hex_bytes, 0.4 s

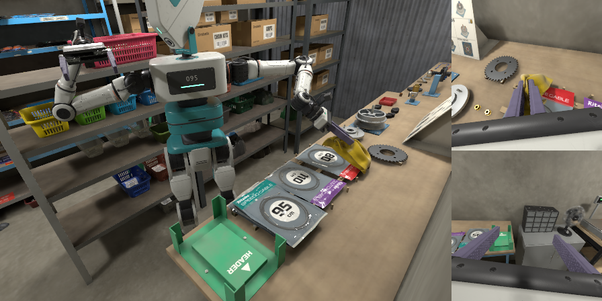R -431 139 780, 44 29 -85, -89 0 -47, 128. L 475 492 878, 76 60 -27, -33 -1 -94, 11. Base. Camera 610, -3 50 87, 100 7 0

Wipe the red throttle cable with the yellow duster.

80080080080080080000051060389B84C7CB7C4F44800800800
